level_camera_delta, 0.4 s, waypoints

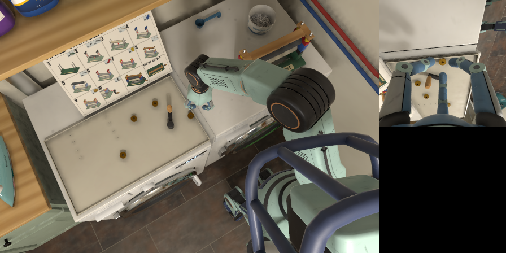R 36 1016 398, 2 100 -2, -9 -2 -100, 32, tips 0 -27 146, 19 11 146, -20 11 146. Base. Camera 1125, 0 96 29, 100 0 0

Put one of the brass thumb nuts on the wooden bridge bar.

R468542480503480502504t500501500i503502501m497502501 B500500500
